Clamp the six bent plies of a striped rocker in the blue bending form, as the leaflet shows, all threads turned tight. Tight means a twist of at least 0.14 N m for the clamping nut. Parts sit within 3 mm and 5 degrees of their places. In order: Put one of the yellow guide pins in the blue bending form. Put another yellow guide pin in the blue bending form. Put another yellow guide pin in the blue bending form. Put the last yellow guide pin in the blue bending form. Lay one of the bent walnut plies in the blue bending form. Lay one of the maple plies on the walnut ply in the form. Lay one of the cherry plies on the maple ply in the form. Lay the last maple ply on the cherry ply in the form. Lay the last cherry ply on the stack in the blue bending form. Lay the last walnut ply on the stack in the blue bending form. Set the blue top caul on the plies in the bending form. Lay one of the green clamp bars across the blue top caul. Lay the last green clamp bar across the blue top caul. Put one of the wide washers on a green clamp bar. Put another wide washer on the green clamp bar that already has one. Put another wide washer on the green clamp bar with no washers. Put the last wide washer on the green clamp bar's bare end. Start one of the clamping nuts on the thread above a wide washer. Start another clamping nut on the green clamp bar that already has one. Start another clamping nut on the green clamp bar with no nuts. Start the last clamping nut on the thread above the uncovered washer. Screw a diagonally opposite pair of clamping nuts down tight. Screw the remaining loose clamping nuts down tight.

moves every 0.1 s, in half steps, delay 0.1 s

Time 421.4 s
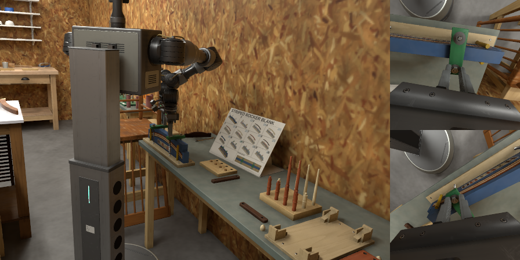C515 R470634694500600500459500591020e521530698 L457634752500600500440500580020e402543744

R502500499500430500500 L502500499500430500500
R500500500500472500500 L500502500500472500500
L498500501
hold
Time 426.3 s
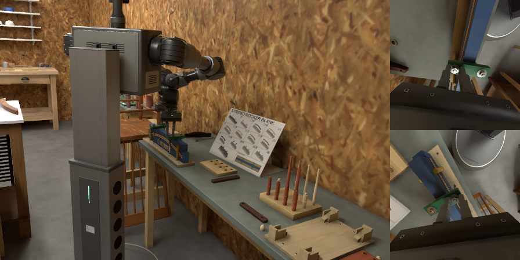C515 R470634694500600500404500473020e525539693 L457634752499600500413500451020e408528743

R500498500500386500500 L498500501500386500500
R498500501500382500500e494486507 L497500499500380500500
R500500500500380500500 L498500501500378500500
R500500500500380500500 L500500500500380500500
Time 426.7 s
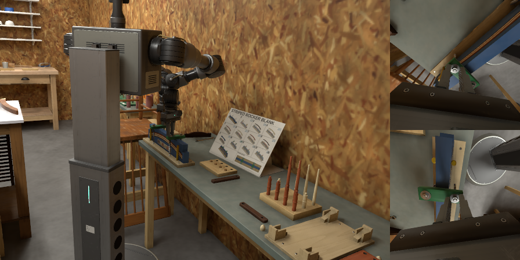C515 R470634694500600500454500411020e524536695 L457634752500600499477499403020e404534745

R499500498500380500500 L500500500501382502500
R499500498500378500500e493482509 L500500500501380502500
R500500500500380500500 L500500500503380501500
R500500500500380500500 L499502498502380499500
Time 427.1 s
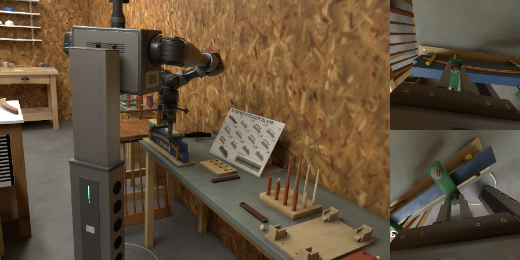C515 R470634694500600500538500408020e523534696 L457634752499600499559500419020e403540744

R500500500500380500500 L500500500502380499500e493518499
R500500500500380500500 L500500500500380500500e499508498
R500498500500380500500 L502500499500380500500e502502499
R499498498500380500500 L501500497500378500500e500500500
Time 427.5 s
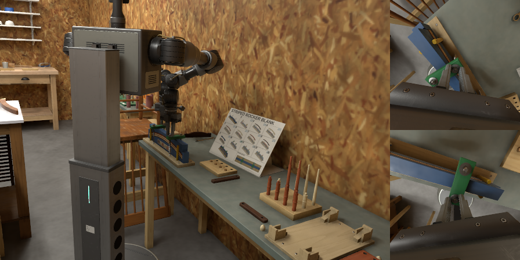C515 R470634694500600500595500469020e521531697 L457634752500600500600500493020e402543744

R499500498500380500500 L499500498500378500500e503498501
R500500500500380500500 L498498501500382500500e503498501
R500500500500380500500e505504496 L500500500501382502500e501500497
R500500500500380500500 L500500500501380502500e501500497
